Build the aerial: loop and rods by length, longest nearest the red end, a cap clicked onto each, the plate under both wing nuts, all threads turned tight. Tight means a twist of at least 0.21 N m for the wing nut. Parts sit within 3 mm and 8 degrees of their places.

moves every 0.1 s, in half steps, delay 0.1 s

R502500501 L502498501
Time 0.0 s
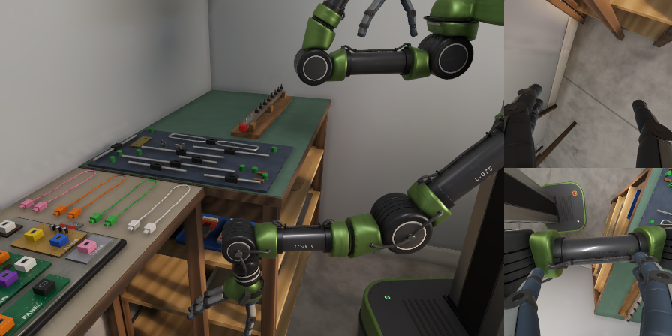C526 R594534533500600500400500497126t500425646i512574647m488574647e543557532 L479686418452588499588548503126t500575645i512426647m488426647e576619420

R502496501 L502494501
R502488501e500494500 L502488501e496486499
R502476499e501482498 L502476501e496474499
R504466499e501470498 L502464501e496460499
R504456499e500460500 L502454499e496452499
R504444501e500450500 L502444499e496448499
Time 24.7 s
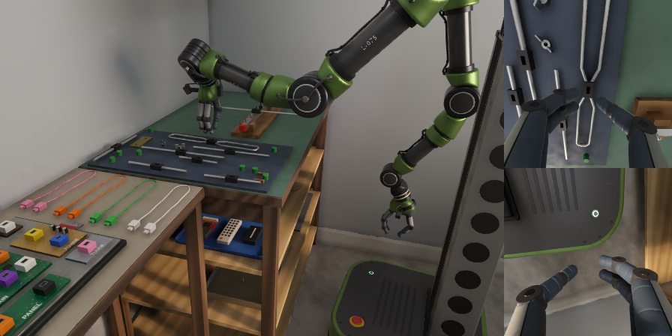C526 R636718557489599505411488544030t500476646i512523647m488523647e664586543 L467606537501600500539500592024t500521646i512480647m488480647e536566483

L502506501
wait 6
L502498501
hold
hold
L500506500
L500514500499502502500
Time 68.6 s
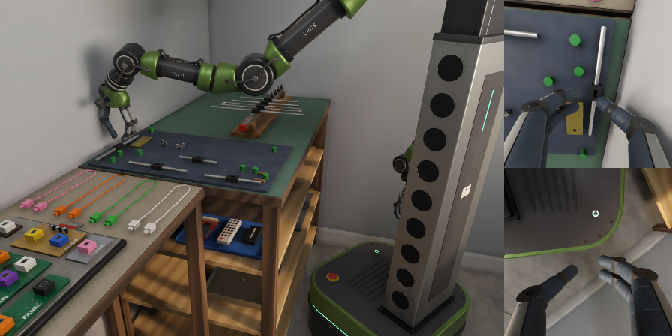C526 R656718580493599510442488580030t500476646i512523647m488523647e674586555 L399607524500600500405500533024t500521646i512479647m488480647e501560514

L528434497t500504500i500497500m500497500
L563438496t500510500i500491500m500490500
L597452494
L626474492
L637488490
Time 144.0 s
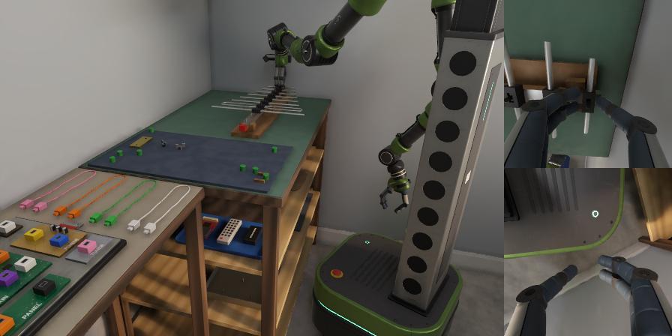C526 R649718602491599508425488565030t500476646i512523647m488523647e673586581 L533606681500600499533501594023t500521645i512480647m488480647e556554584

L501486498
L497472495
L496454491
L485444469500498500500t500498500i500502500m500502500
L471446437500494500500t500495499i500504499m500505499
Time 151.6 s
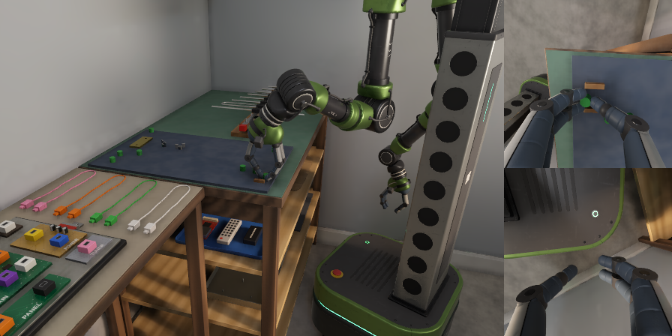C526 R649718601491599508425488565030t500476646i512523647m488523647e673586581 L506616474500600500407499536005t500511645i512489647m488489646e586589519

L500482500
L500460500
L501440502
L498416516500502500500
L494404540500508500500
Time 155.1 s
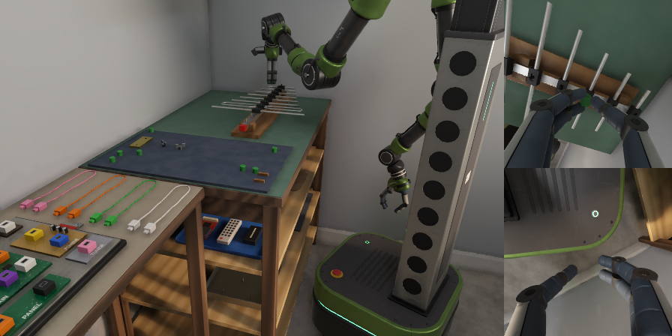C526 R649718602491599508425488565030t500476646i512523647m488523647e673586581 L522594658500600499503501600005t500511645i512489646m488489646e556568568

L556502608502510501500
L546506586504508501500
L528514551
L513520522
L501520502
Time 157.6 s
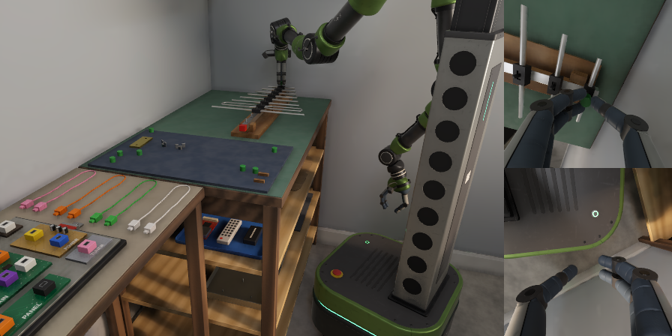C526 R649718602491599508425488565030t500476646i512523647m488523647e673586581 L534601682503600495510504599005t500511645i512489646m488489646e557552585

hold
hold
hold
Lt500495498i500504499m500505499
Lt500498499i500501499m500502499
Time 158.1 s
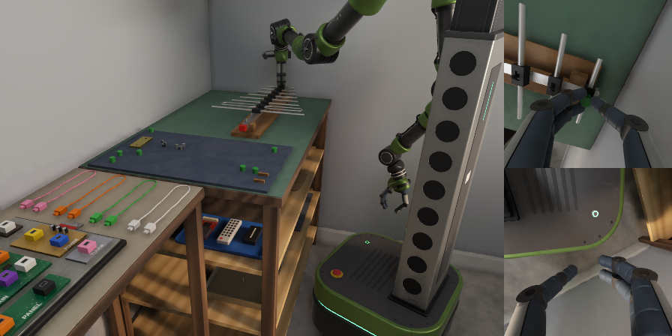C526 R649718602491599508425488565030t500476646i512523647m488523647e673586581 L534602682503600495510504599005t500511645i512489646m488489646e557553585

Lt500501500i500499500m500499500
Lt500502500i500498500m500498500
L501498498t500503500i500497500m500497500
Lt500504500i500496500m500496500
Lt500505500i500495500m500494500
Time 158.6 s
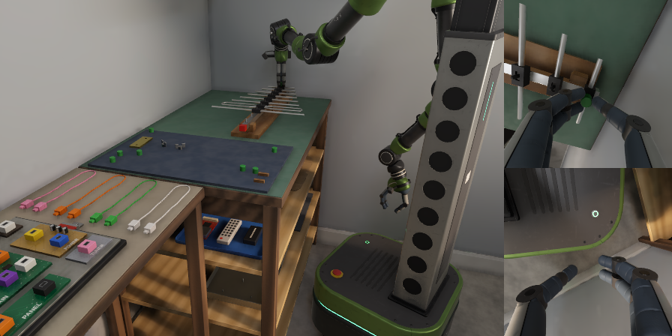C526 R649718602491599508425488565030t500476646i512523647m488523647e673586581 L534602682503600495510505599011t500515645i512487646m488486646e557553585

Lm500496500
hold
hold
hold
L501490496
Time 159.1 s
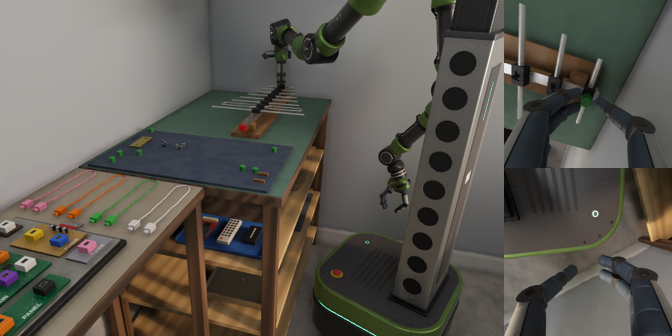C526 R649718602491599508425488565030t500476646i512523647m488523647e673586581 L534602682503600495510505599020t500519645i512482647m488482646e557553585

L500482494502500501500t500496500i500504500m500504500
L500476492505500503500t500495500i500505500
L500476492511500507500t500495500i500505500m500505500
L500482492t500495500i500505500m500505500
L500490492t500495500i500505500m500505500
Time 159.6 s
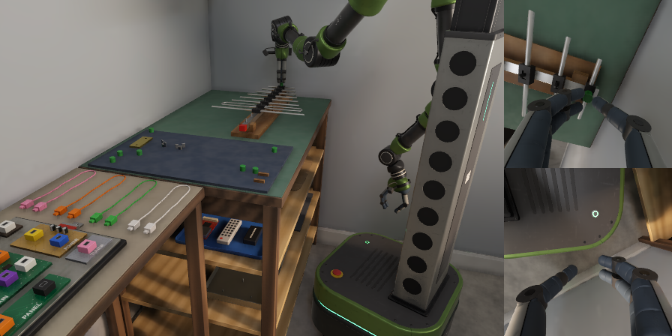C526 R649718602491599508425488565030t500476646i512523647m488523647e673586581 L534598681501600499510501599010t500514645i512487647m488486646e558555583

L500494494t500495500i500505500m500505500
Lt500495500i500505500m500505500
Lt500495500i500505500m500505500
Lt500498500i500502500m500502500
Lt500496499i500503499m500503499
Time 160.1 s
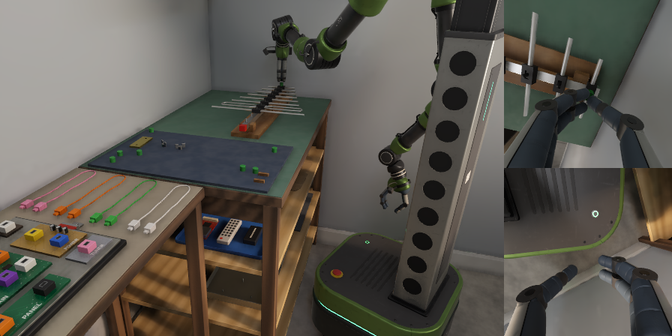C526 R649718602491599508425488565030t500476646i512523647m488523647e673586581 L534597681500600500510500599000t500507646i512494647m488493647e558557582

Lt500493497i500506498m500505498
L501504498t500491496i500507497m500507497
L501510498502500501500t500495497i500504498m500504498
L501516498t500499500i500502500m500501500
L501520496t500499500
L502526494t500498499i500503499m500502499
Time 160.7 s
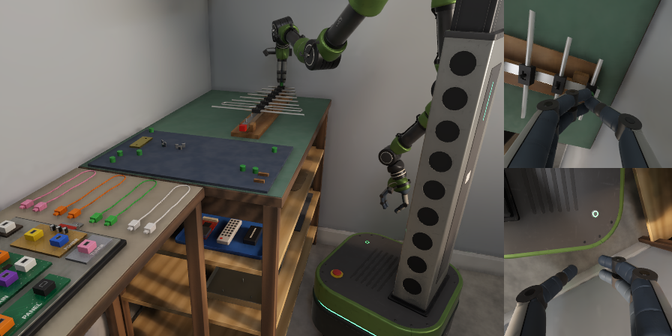C526 R649718602491599508425488565030t500476646i512523647m488523647e673586581 L534599681500600501510500599000t500504644i512496646m488496646e558557582

L502536494t500495497i500506497m500504498
L502538494t500494497i500507497m500506498
L500538494
L500538492
L500536492
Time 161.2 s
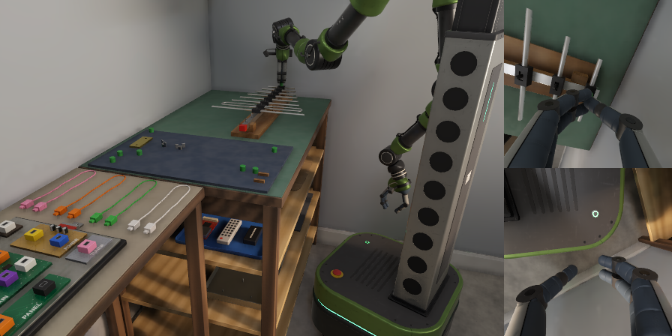C526 R649718601491599508425488565030t500476646i512523647m488523647e672585581 L534600681500600502510498599000t500503643i512497646m488495645e558557582

L500528494
L500518494
L499508496
L499498496
L499490496
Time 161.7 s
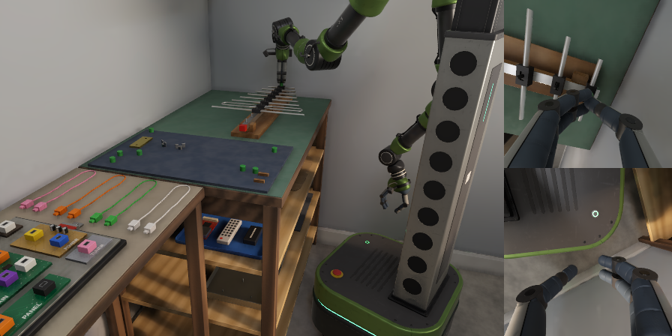C526 R649718602491599508425488565030t500476646i512523647m488523647e673586581 L534599681500600501510499599000t500504644i512497646m488496645e558557582

L501484496
L501484498
hold
hold
L501498496
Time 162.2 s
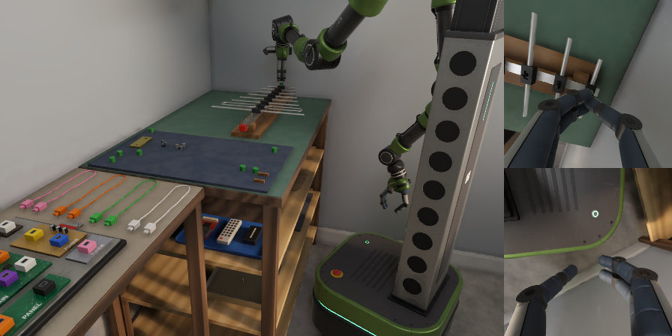C526 R649718601491599508425488565030t500476646i512523647m488523647e673586581 L533597681500600501510499599000t500504644i512497646m488496646e558557582

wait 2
L501488498t500496499i500503498m500503499
L495478495t500499500i500501499m500501500
L479476478500498500500t500503500i500497500m500497500
L457482458500496500500t500510501i500491501m500491501
L433490433500492500500t500514501i500487501m500487501
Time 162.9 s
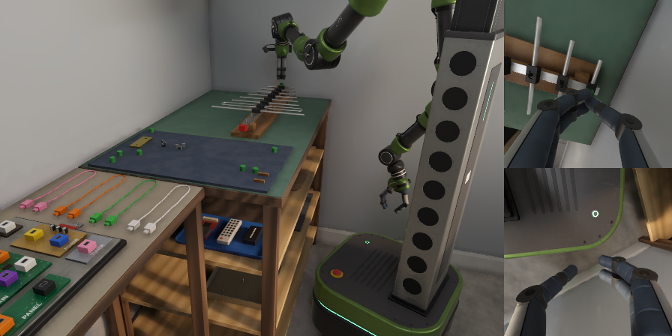C526 R649718602491599508425488565030t500476646i512523647m488523647e673586581 L532595680500600501510499600000t500505645i512496646m488495646e558557582

L413494415500488500500
L398498401500484500500i500493500m500493500
L391498395499482502500
L390498392499482502500
L390498392499480502500
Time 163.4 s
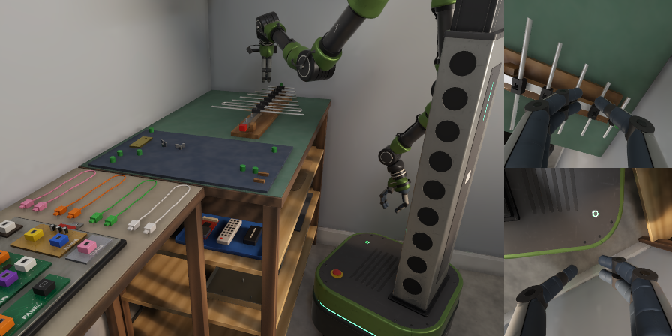C526 R649718602491599508425488565030t500476646i512523647m488523647e673586581 L513593661499600501500499600019t500519646i512483647m488483647e551565570

L389498394500480500500
L389500394500478500500
L389498394499478502500
L390500392499476502500
L390498392499476502500
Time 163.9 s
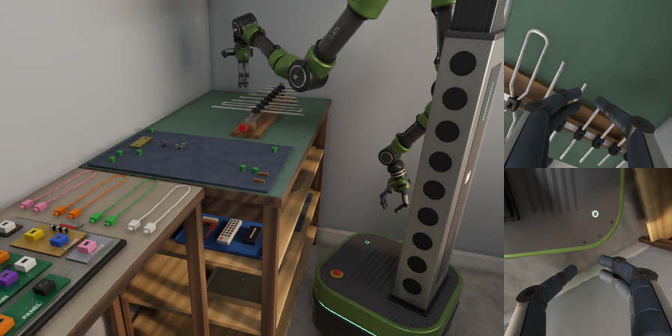C526 R649718601491599508425488565030t500476646i512523647m488523647e673586581 L488593637499600501484499599020t500519646i512482647m488482647e543570558

L389498394499476502500
L391498395499476502500
L391498395499476502500
L389498394499476502500
L389498394499476502500
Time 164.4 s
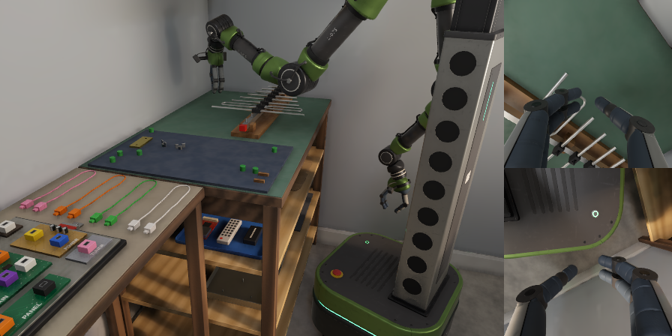C526 R649718601491599508425488565030t500476646i512523647m488523647e673586581 L463593613498600501466498594020t500519646i512482647m488482647e534570549

L390498392501478502500
L392498393501478502500
L391498395501478502500
L391498395500480500500
L391500395499482502500
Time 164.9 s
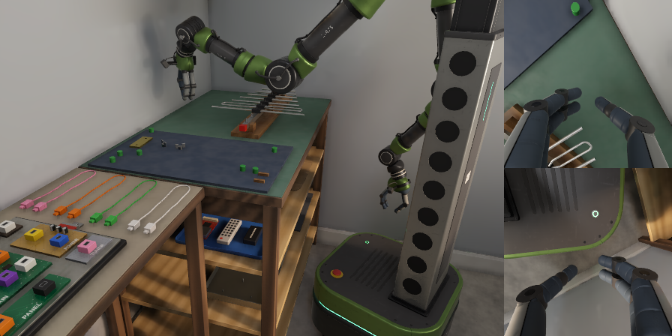C526 R649718601491599508425488565030t500476646i512523647m488523647e673586581 L437593589497600501449497586020t500519646i512482647m488482647e523565540

L395506398499482502500
L413530415501484502500
L436552438501488502500
L466562464499492502500
L488554484
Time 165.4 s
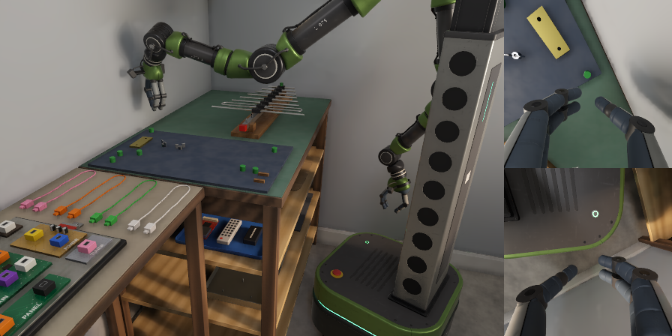C526 R649718601491599508425488565030t500476646i512523647m488523647e673586581 L415598569497600502439497579020t500519646i512482647m488482647e511555532

L499536498499498502500
L504522501
L504510501
hold
L502498501
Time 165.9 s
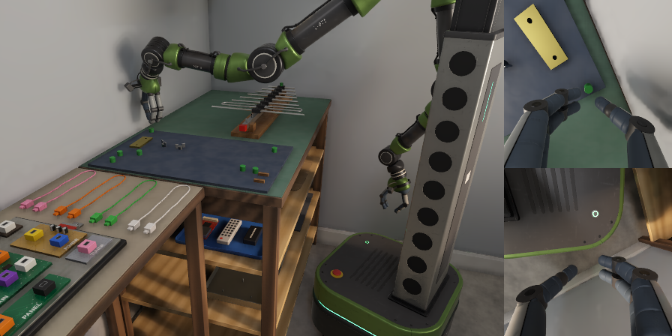C526 R649718601491599508425488565030t500476646i512523647m488523647e673586581 L413607566496600501437497578020t500519646i512482647m488482647e510555532

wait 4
L503496503
hold
hold
L504498501
hold
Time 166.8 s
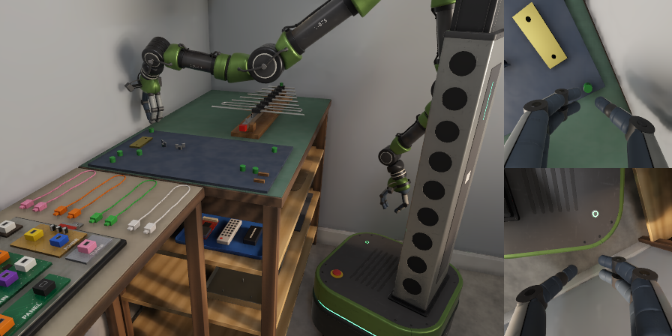C526 R649718601491599508425488565030t500476646i512523647m488523647e673586581 L413607567496600501437497578020t500519646i512482647m488482647e510555532

hold
L499498498499500498500
L495502497499500496500
L488506497499500496500
L490514497499500496500
L492522498
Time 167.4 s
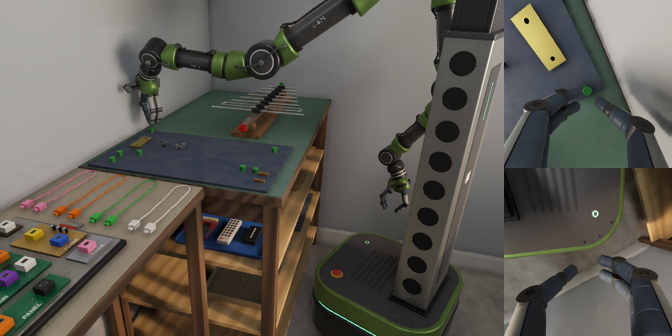C526 R649718601491599508425488565030t500476646i512523647m488523647e673586581 L412608567499600501437499578020t500519646i512482647m488482647e508553532

L499530498499500498500
L501528498
L502524499
L504516499
L504510501
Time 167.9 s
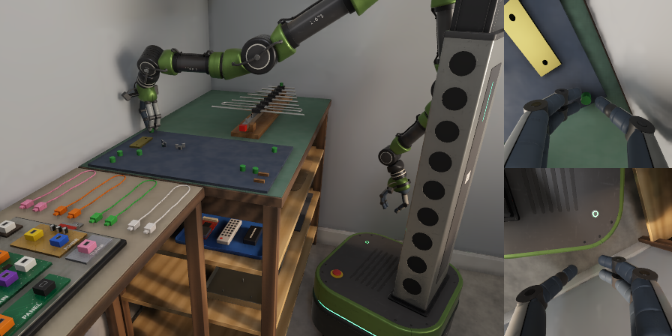C526 R649718601491599508425488565030t500476646i512523647m488523647e673586581 L411614566500600500437500578020t500519646i512482647m488482647e506549532

hold
hold
hold
Lt500495500i500505500m500504500
L502498499i500506500m500505500
Lt500495500i500506500m500505500
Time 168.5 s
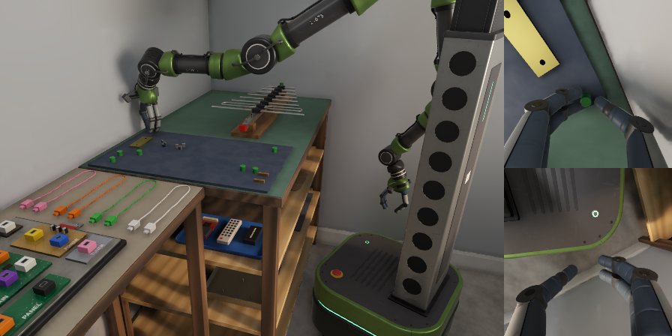C526 R649718601491599508425488565030t500476646i512523647m488523647e673586581 L411615566500600500437500578015t500517646i512484647m488484647e506549533

Lt500494500i500506500m500505500
Lt500495500i500506500m500505500
Lt500499500i500506500m500501500
Lt500497498i500503498m500503498
Lt500493496i500504497m500505497
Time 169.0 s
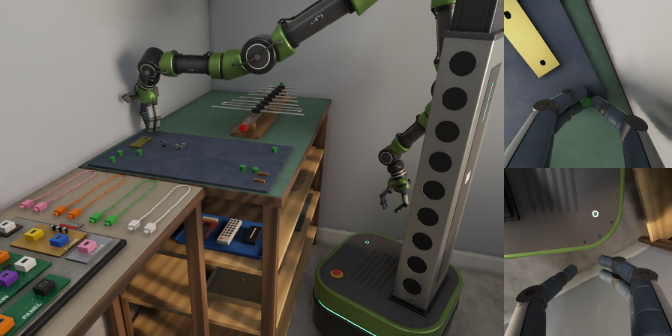C526 R649718601491599508425488565030t500476646i512523647m488523647e673586581 L411615566500600500437500578007t500513646i512491648m488487647e506549532

Lt500492497m500506498
Li500504498
hold
Lm500506498
hold
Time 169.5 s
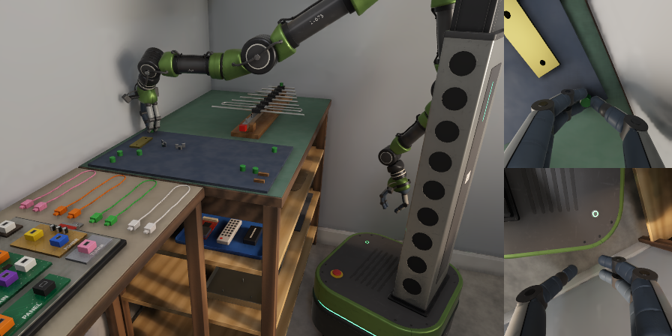C526 R649718601491599508425488565030t500476646i512523647m488523647e673586581 L411616566500600500437500578005t500511645i512490647m488487647e506549532

Li500505498
Lt500493497m500507497
L502488501
L504476501i500506498
L504454501
L508434502500504500500t500493497
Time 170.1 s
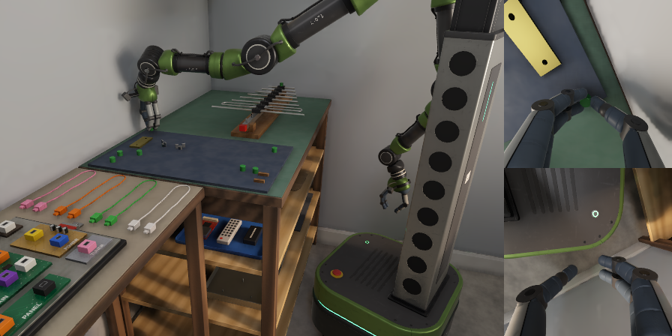C526 R649718601491599508425488565030t500476646i512523647m488523647e673586581 L411613566500600500437500578005t500511645i512490647m488488647e506549532

L523412508500506500500
L545402516500510500500m500507497
L581418530500512500500t500492497m500508497
L613446542500516500500
L634476550500518500500i500507497
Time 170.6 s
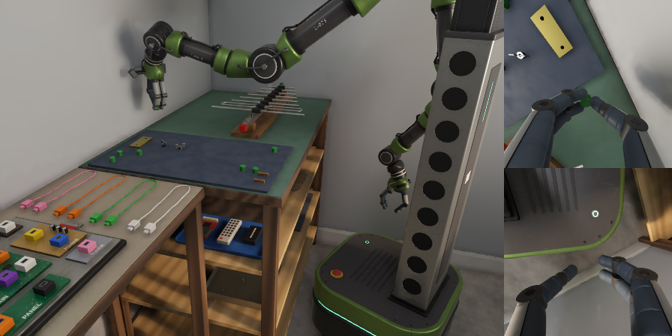C526 R649718601491599508425488565030t500476646i512523647m488523647e673586581 L421595570499600500442499582005t500511645i512491647m488488647e511556533

L642490552499518498500
L643498552499520498500
L641500554499520498500
L640500557501522498500
L639500559501522498500
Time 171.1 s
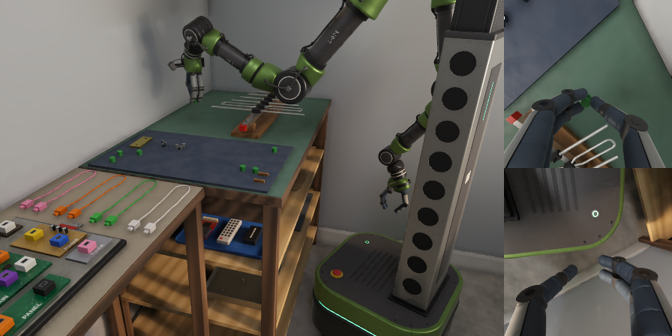C526 R649718601491599508425488565030t500476646i512523647m488523647e673586581 L451593582499600500455500589005t500511645i512491646m488488647e530572535

L636500567501522498500
L632502572501522498500
L628500581501522498500
L622500586501524498500
L616498595501524498500
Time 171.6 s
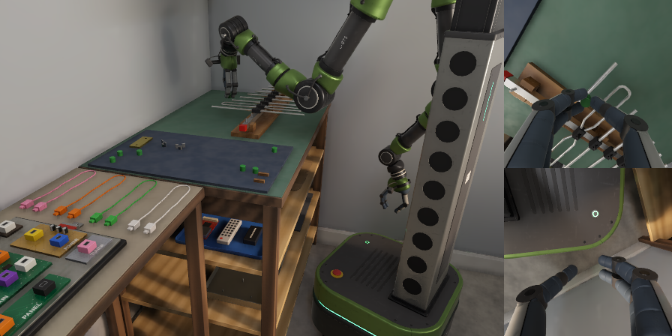C526 R649718601491599508425488565030t500476646i512523647m488523647e673586581 L481593598499600500471500596005t500511645i512491646m488488647e547580537

L608500601500522500500
L602500609500522500500
L594500614500522500500
L586498620501520498500
L579498624502520499500
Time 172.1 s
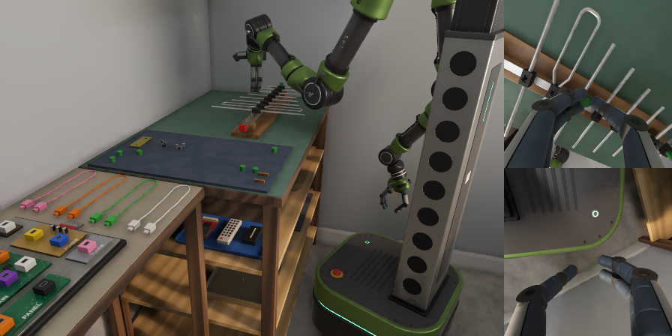C526 R649718601491599508425488565030t500476646i512523647m488523647e673586581 L504594623499600499489501599005t500511645i512491646m488488647e554580546

L574498627502520499500
L572498628502518501500
L570498628502518501500
L566496627502516501500
L561498613502514501500
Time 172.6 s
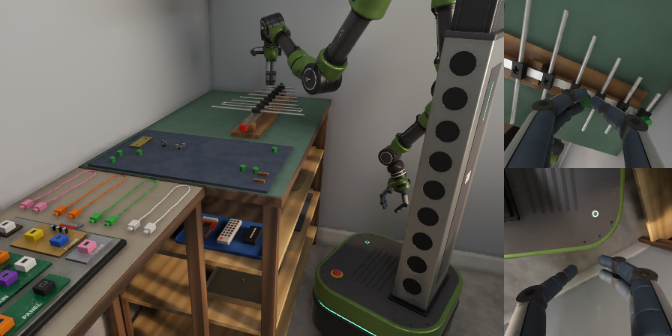C526 R649718602491599508425488565030t500476646i512523647m488523647e673586581 L521594652500600499503501600005t500511645i512491646m488488647e556572562

L551500596502510501500
L535512563
L518522534502504499500
L506524510
L499516502
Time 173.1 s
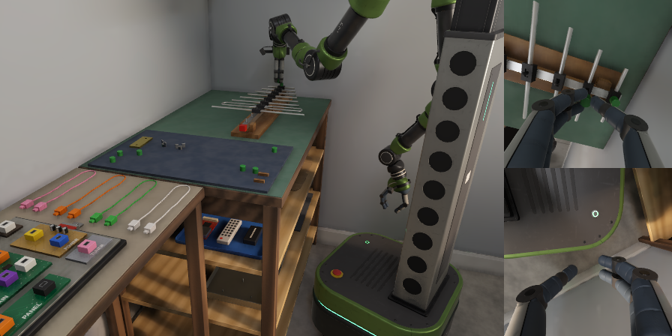C526 R649718602491599508425488565030t500476646i512523647m488523647e673586581 L530596669500600499510501600005t500511645i512491646m488488647e558564574

L499508498
hold
hold
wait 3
L499500496
hold
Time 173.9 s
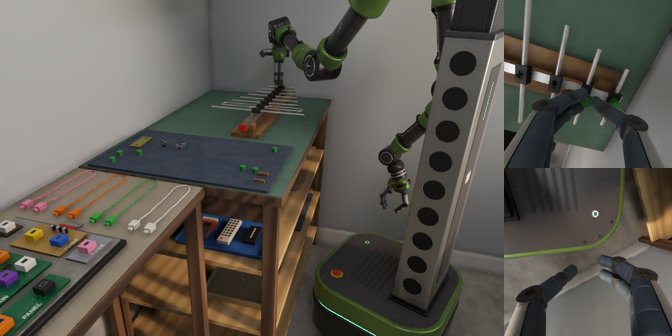C526 R649718602491599508425488565030t500476646i512523647m488523647e673586581 L529598669500600500510500599005t500511645i512491646m488488647e558564574

L499500496
hold
hold
L499502496494500498500
L499508496490500497500
L499510498490500497500
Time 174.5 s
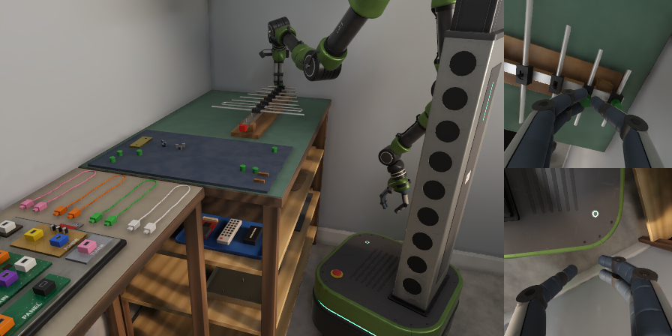C526 R649718602491599508425488565030t500476646i512523647m488523647e673586581 L529599669501600498510502599005t500511645i512491646m488488647e558564574

L501512498
L501510498
L501508496
L501506496i500506498
L499504498
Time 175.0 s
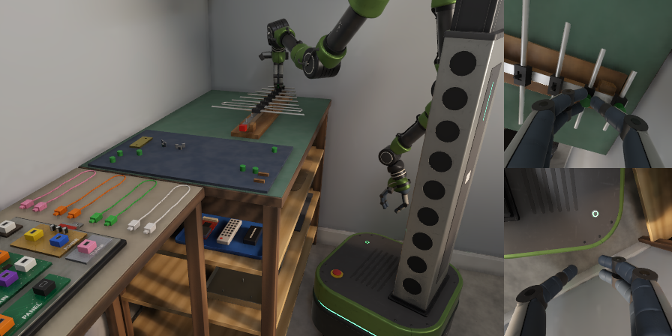C526 R649718602491599508425488565030t500476646i512523647m488523647e673586581 L529601669501600495510505599005t500511645i512491646m488488647e557563575

hold
hold
hold
hold
Lt500494498i500504499m500506498
Lt500498499i500501499m500502499
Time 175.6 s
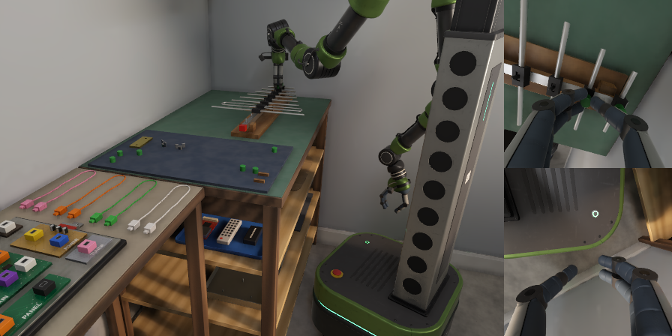C526 R649718602491599508425488565030t500476646i512523647m488523647e673586581 L529602669501600495510505599005t500511645i512491647m488488647e557563575

Lt500501500i500499500m500499500
Lt500502500i500498500m500498500
Lt500503500i500497500m500497500
Lt500504500i500496500m500496500
Lt500505500i500493500m500494500
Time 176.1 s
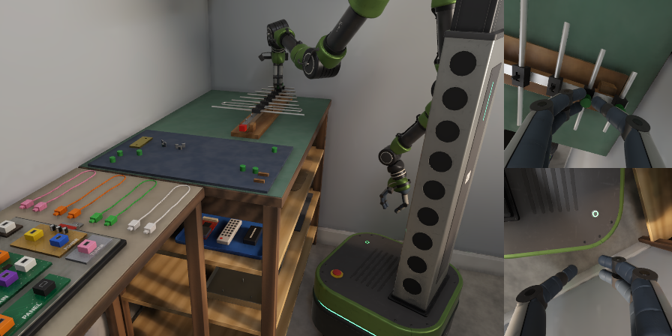C526 R649718602491599508425488565030t500476646i512523647m488523647e673586581 L529602669501600495510505599011t500514645i512488647m488485647e557563575

Lt500504500m500497500
Lm500499500
Lm500501500
hold
L501490496
L502482494502500501500t500496500i500505500m500504500
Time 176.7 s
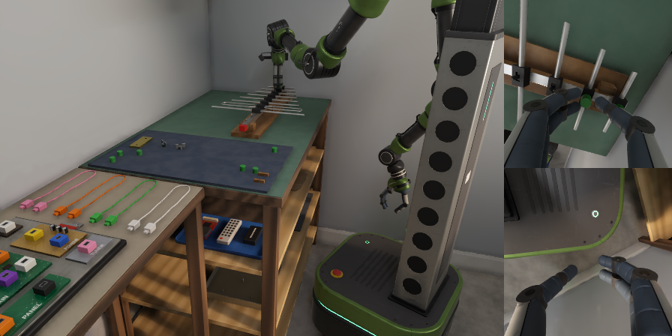C526 R649718602491599508425488565030t500476646i512523647m488523647e673586581 L529602669501600495510505599020t500519646i512482647m488482647e557563575

L502476492506500502500t500495500i500506500m500505500
L502478492512500503500t500495500i500506500m500505500
L501484490t500495500i500506500m500505500
L501488490t500495500i500506500m500505500
Lt500495500i500506500m500506500
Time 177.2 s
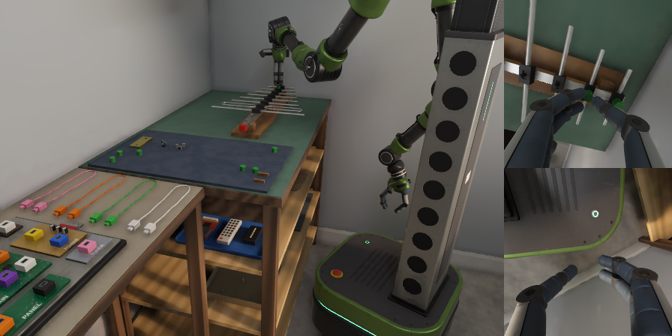C526 R649718602491599508425488565030t500476646i512523647m488523647e673586581 L529598668500600500510500599007t500512646i512489647m488488647e558565573

Lt500495500i500506500m500506500
Lt500495500m500506500
Lt500496499i500504499m500503499
Lt500493497i500506497m500505497
Lm500505497
Lt500495498i500504498m500504499
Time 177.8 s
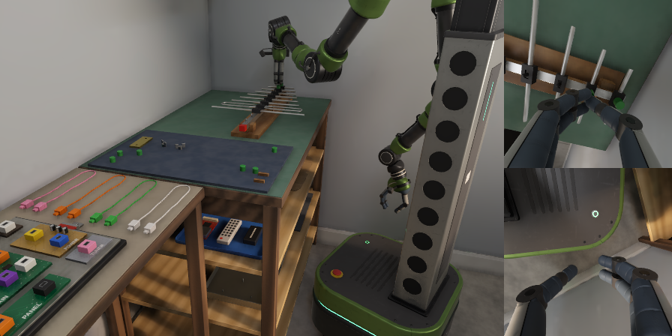C526 R649718602491599508425488565030t500476646i512523647m488523647e673586581 L529597667500600500510500599000t500505645i512497646m488496646e558566572

L501500498t500498499i500502499m500502500
L501504498
L499510498
L499518498
L501522498
L501528496t500497499i500504499m500503499
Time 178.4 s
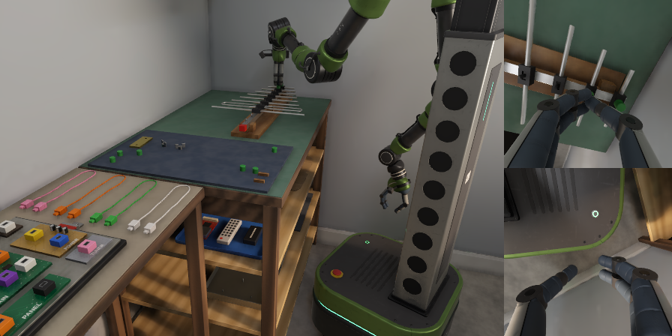C526 R649718602491599508425488565030t500476646i512523647m488523647e673586581 L529599667500600500510500599000t500504644i512496646m488495647e558566572

L502536494t500494498i500507498m500506498
L502538492t500494498i500508497m500507497
L500540492
hold
L500538492
L500528492
L500518494
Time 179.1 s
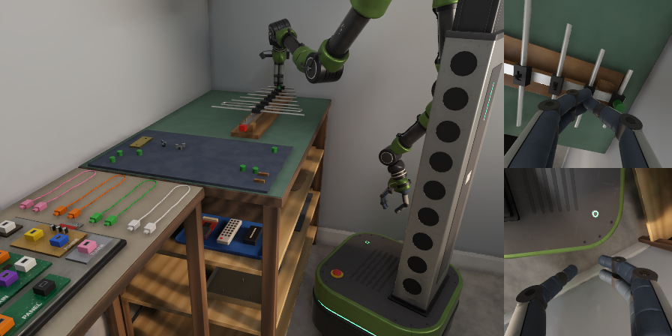C526 R649718601491599508425488565030t500476646i512523647m488523647e672586581 L529600668500600502510498599000t500502643i512496647m488493647e558566572

L500508494
L500498494
L500490494
L499484496
Lt500496498i500506497m500506497
